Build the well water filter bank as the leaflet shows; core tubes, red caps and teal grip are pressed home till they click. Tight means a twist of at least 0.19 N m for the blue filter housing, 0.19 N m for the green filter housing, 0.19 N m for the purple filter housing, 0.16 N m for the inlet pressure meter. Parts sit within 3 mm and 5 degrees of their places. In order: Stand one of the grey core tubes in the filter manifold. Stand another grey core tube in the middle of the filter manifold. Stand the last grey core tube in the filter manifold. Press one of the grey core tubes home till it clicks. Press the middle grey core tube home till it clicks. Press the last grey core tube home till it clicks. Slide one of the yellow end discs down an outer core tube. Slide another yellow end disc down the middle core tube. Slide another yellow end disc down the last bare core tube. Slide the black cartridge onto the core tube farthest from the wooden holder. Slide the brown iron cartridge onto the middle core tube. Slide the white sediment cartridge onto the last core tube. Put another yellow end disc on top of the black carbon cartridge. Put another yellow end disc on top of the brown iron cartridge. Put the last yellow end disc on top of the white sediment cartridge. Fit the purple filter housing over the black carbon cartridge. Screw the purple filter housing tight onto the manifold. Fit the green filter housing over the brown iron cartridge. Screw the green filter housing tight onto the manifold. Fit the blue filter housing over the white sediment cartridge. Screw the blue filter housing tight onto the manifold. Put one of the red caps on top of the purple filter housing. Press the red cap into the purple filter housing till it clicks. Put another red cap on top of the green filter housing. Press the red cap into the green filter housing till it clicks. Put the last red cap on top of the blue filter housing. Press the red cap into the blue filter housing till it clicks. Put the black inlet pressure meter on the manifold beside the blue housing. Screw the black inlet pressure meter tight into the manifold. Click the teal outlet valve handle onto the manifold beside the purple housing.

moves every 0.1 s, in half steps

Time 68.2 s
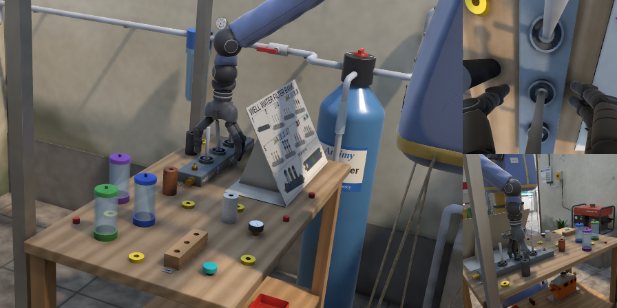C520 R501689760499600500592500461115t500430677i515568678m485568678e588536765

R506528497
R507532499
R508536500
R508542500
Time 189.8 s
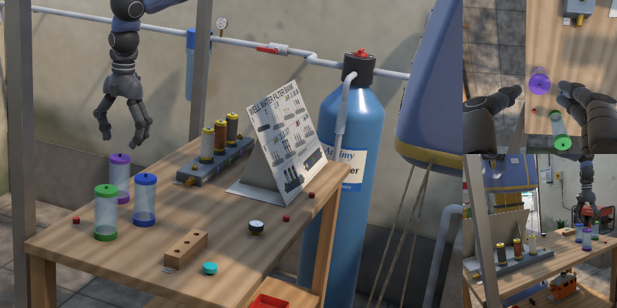C520 R436654677501600500592499460067t500454676i515543678m485544678e529523715

R495516491
R502512496
R503506497
hold
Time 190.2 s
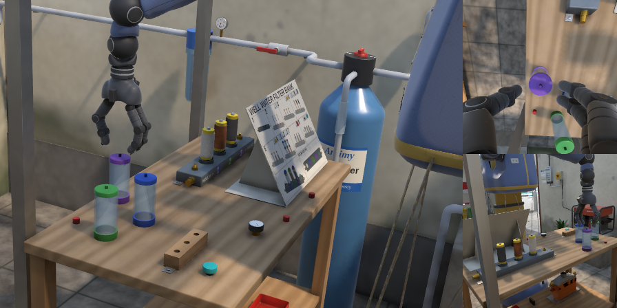C520 R435656677500600500592500460067t500454676i515544678m485544678e528525714

hold
hold
R500516497t500502500i500499500m500499500
R500536497t500508499i500494499m500494499
R501548499t500503500i500498500m500498500
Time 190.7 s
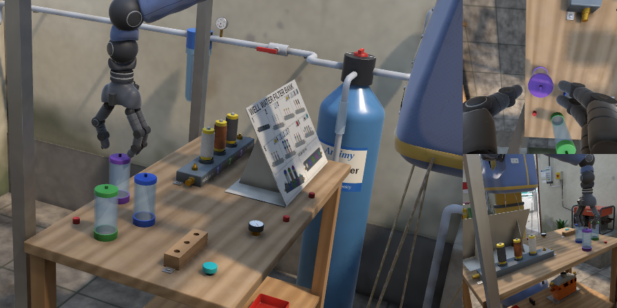C520 R435659677500600500592500460066t500455676i515544678m485544678e527528713

R501544499t500508499i500493500m500494500
R501526499t500504501i500496501m500496501
R501510499
Rt500504500i500495500m500496500
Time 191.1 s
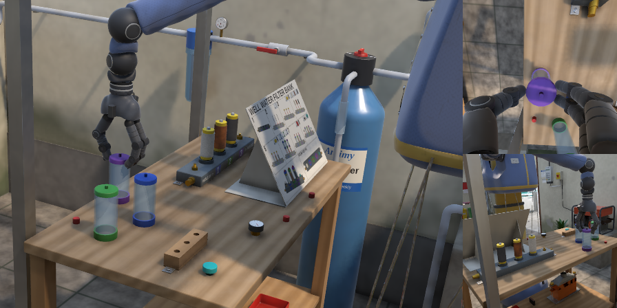C520 R435667677500600499592500460053t500462677i515538678m485538678e527533712

Rt500501500i500499500m500499500
Rt500507498i500495499m500495499
Rt500514497i500490498m500490498
Rt500519495i500486497m500486497
hold
Rt500518495i500485497m500486497
hold
R502494496
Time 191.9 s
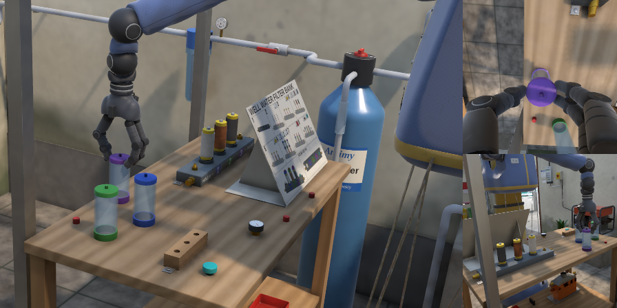C520 R435667677500600500592500460049t500465676i515536678m485536678e527533712

R502484496
R503470500500498500500
R508452512500494500500
R517440525500488500500
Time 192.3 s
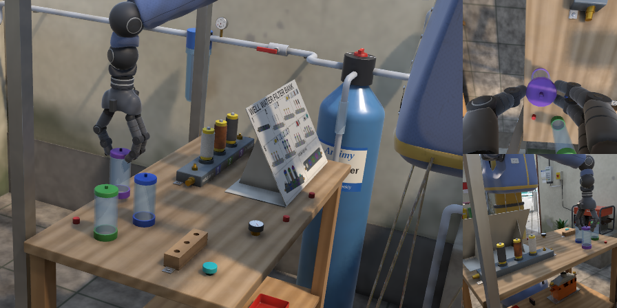C520 R436662678500600500592500462049t500465676i515536678m485536678e528529714

R530438548500482500500e526450538
R543442571501478499500
R550452584501474499500
R548456589500472500500
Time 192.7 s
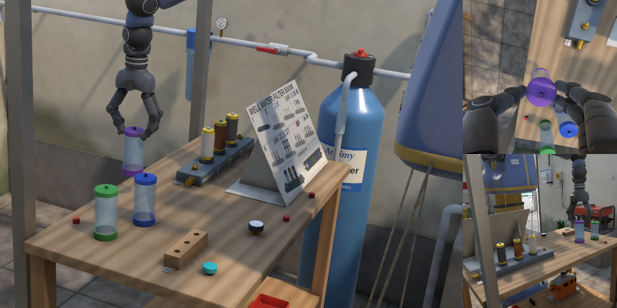C520 R444650692500600500597500477049t500465676i515536678m485536678e537517726

R551466589500470500500
R552468590501470499500
R552470590501468499500e549468548
R551470589500468497500e547470543
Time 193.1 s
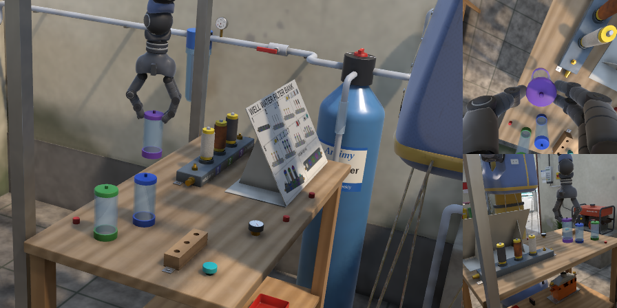C520 R455644712499600500600501499049t500465676i515536678m485536678e550510738

R551468589500466500500e550472543
R552472590500466500500
R552468590501466499500e560496548
R554470589501466499500e561502547
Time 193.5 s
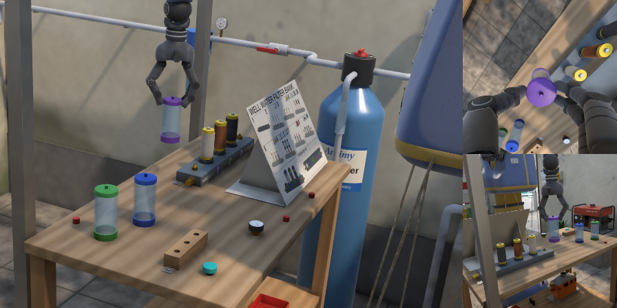C520 R465639728499600500598501521049t500465676i515536678m485536678e564504749

R554470589501466499500e559496541
R558470588501466499500e564506544
R561470582501466499500
R565470584501468499500
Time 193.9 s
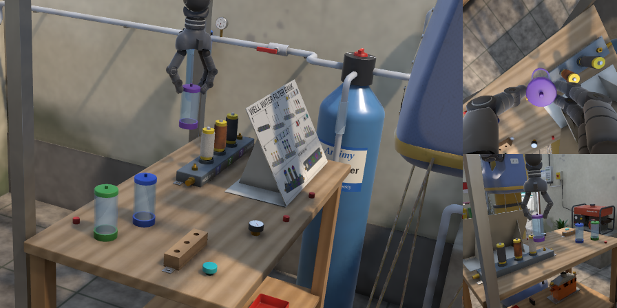C520 R479633750500600500588500548049t500465676i515536678m485536678e579503759

R567468580500468500500
R571470576500470500500
R576470572501472499500e575508535
R577470567501474499500e576512533
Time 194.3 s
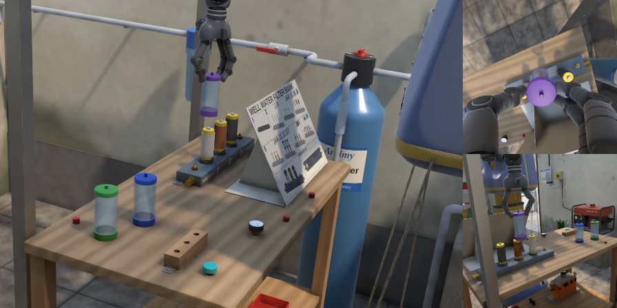C520 R494627766499600500575501567049t500465676i515536678m485536678e596500766

R580472568501476499500
R575472562501478499500
R559490544500486497500
R534508526499492499500
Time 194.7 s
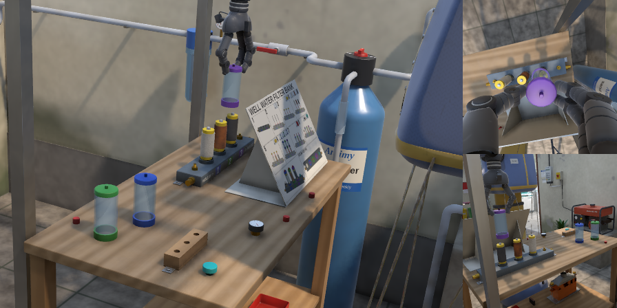C520 R508623779499600500564500577049t500465676i515536678m485536678e612500771

R514520509
R503518500
R499510496503500500500
R502504496
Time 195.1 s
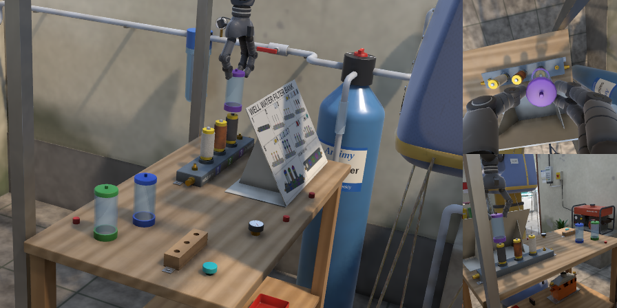C520 R511627781500600499562500578049t500465676i515536678m485536678e613502772

hold
hold
hold
hold
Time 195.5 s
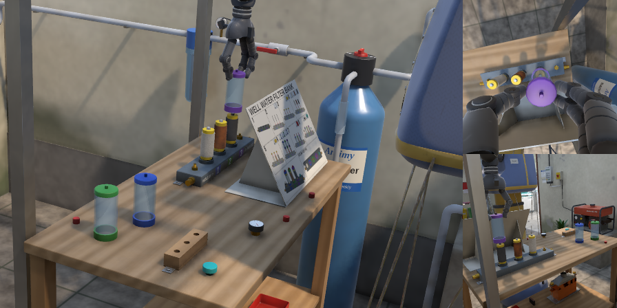C520 R511628781500600500562500578049t500465676i515536678m485536678e613502772

hold
hold
hold
R500504497499500499500
R497512497
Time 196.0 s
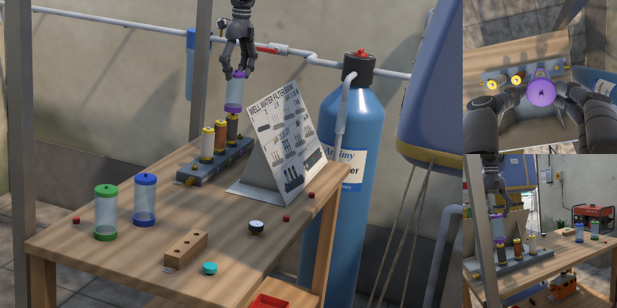C520 R511628781500600500562500578049t500465676i515536678m485536678e612503772

R497526497500500497500
R500538497
R500552497e483544502
R503564497e488558505
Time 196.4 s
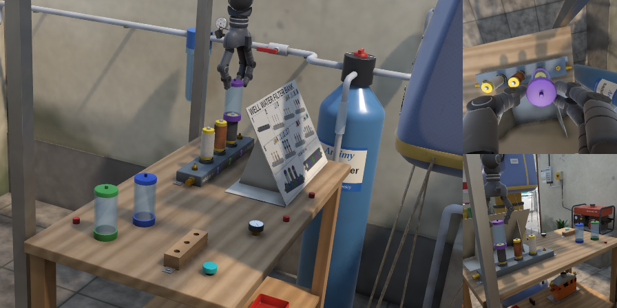C520 R510635781502600500562499578049t500465676i515536678m485536678e609508772

R503570497
R503568497
R502558496
R502542496
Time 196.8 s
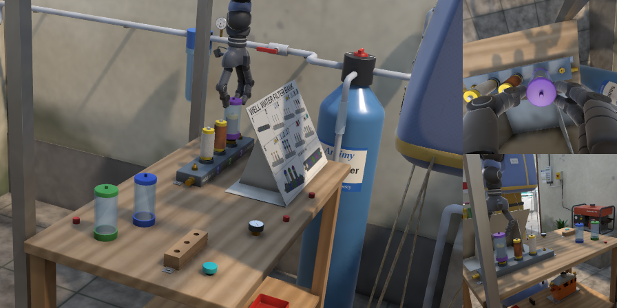C520 R511651781502600500562499578049t500465676i515536678m485536678e606517772

R502522496
hold
hold
hold
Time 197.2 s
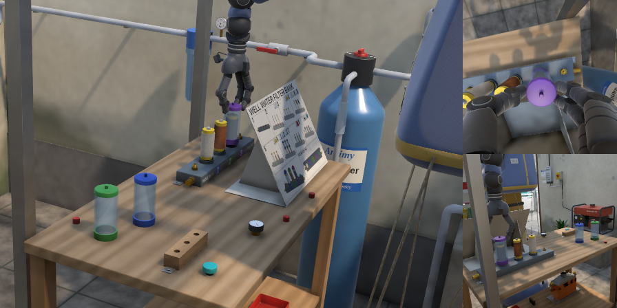C520 R511655781502600500562499578049t500465676i515536678m485536678e606518772

hold
R500500497
R500504497
R500506497
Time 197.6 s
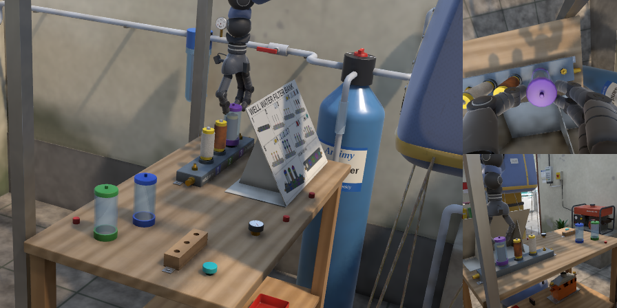C520 R511656781502600500562499578048t500466676i515536678m485536678e606519772

R500496497
hold
hold
hold
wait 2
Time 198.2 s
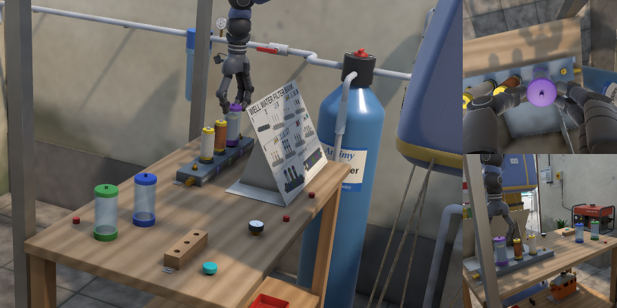C520 R511656781502600500562499578048t500465676i515536678m485536678e606519772

R499496499500524500500
R499496499500550500500
R499496499501574501500
R497496500500592503500
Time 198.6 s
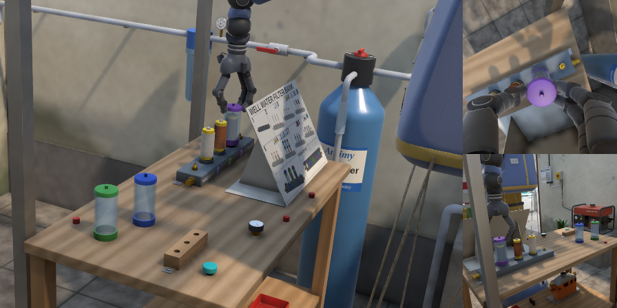C520 R511656781502600500584499555048t500466676i515536678m485537678e607521773

R499496499500600503500
R499496499500604500500
R499496499500602500500e499522501
R499498499501602501500
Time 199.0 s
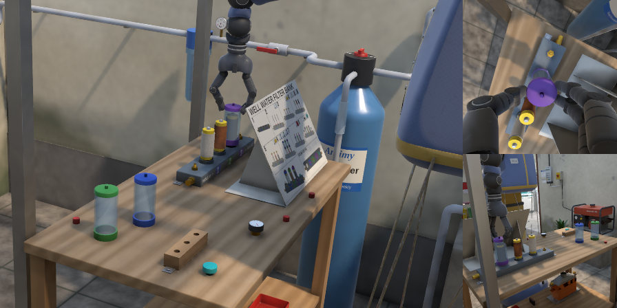C520 R511656782501600499600499493048t500466676i515537678m485536678e609526773

R501496499501602501500
R501496499500602503500
R501498499500602503500
R503496497501600501500e499516501
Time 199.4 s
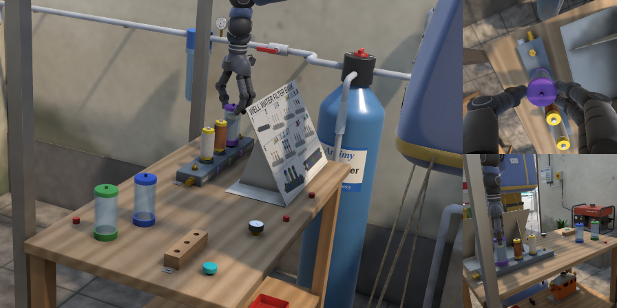C520 R511656782500600500561500421048t500465676i515536678m485536678e612531774

R502496496500600500500
R502498496501600501500
R502498496501600501500
R503496494501600501500e497518500
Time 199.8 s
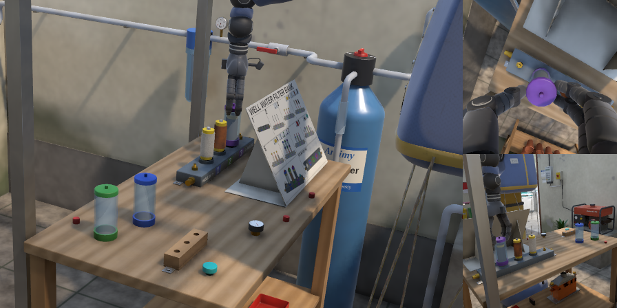C520 R511656782500600500492500400048t500465676i515536678m485536678e613535774

R502498493501600501500
R500498494501598501500
R500496494500598500500
R502498493500598500500e497520497
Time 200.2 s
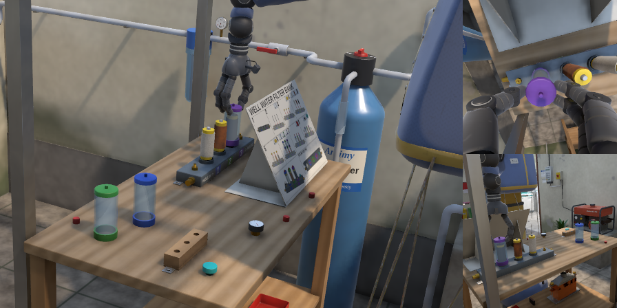C520 R512656782500600501427501431048t500464676i515535678m485535678e614538774

R502498493501596501500
R502498493501596501500e496514498
R502498493500596500500
R499498493500596500500
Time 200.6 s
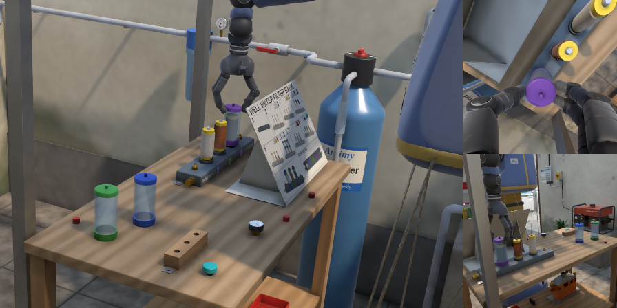C520 R512656782501600501400501495048t500464676i515535678m485535678e614541774

R499498493500596500500
R499498493501596501500e494516497
R499498493501600501500
R498498491500600500500t500510498i500492499m500493499
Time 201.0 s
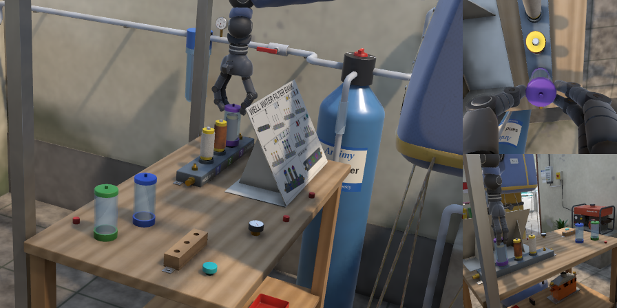C520 R512656781502600501422500562048t500464676i515535678m485535678e614544774

R496498493499602501500t500501500i500499500m500499500
R497498494501586501500t500499500i500501500m500501500e494514497
R497498494501548501500t500497500i500502500m500502500
Rt500496500i500503500m500503500
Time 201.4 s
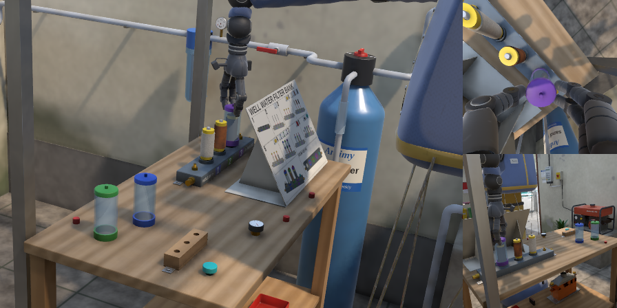C520 R511656781502600501467500594052t500463677i515537678m485537678e614546773

Rt500494500i500506500m500506500
Rm500506500
hold
R503496497500490500500i500501500m500501500e492490500
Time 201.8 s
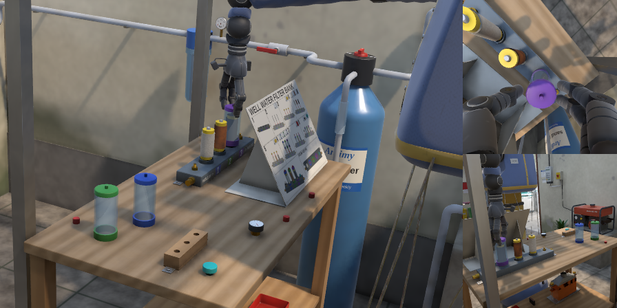C520 R511657781501600501469500595063t500457677i515542678m485543678e614546773

R503496497500468500500m500499500e487468501
R503494497500444500500e483454502
R503494497500422500500
R504496499500406500500e494482500
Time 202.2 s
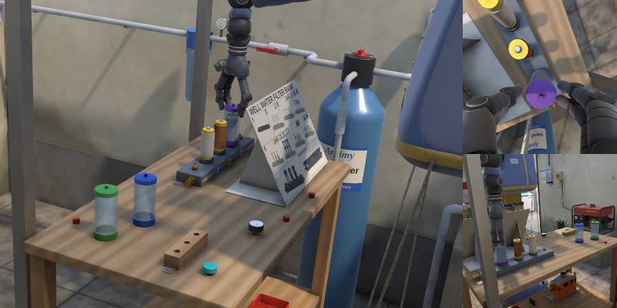C520 R511657781501600501436500577064t500457677i515542678m485543678e613539774

R503496500500400500500
R501496501500400500500
R503498500499402499500e490486498
R501496499499400499500
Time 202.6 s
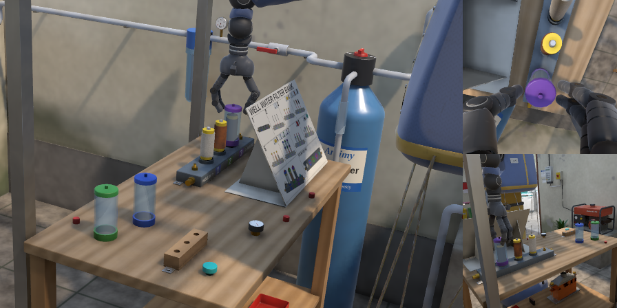C520 R512657781501600501401501514064t500456677i515542678m485543678e613535774

R499494499500400500500
R501496499500400500500
R500496500500400500500e489482497
R500496500500400500500
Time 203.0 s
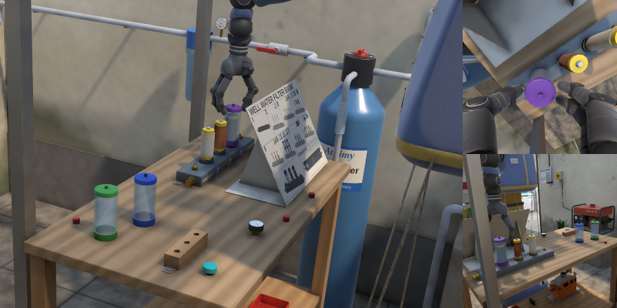C520 R512657782501600500418501443064t500456677i515542678m485543678e612531774

R499494499501400499500
R500498497501402499500
R499496499500400500500e486484497
R500496500500400500500
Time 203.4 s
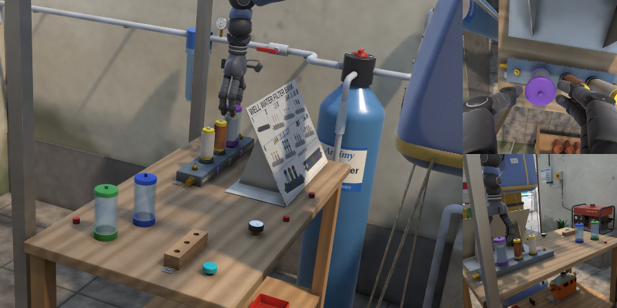C520 R511657782501600500477501403064t500456677i515542678m485543678e610527774

R500494497500402500500
R499496496501408499500
R499496496501410499500
R499496496500406500500
